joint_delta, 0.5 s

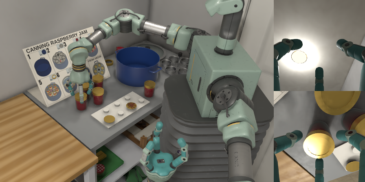R joints 97 32 -113 80 -105 86 41, 578 -215 80, 0 0 -100, -93 36 0, 71, tips 0 -43 146, 37 22 146, -38 22 147. L joints 41 77 -78 122 -2 150 -29, 301 391 394, 0 0 100, 11 -99 0, 72, tips 0 44 146, 38 -22 146, -38 -22 146. Torso joints 381. Base. Camera 441 919 926, -9 -81 -58, -100 8 6

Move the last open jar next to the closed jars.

R567506501508520563471502t500498500i501501500m499500500 L500500500500500500500501t500500500i500500500m500500500 B500500500
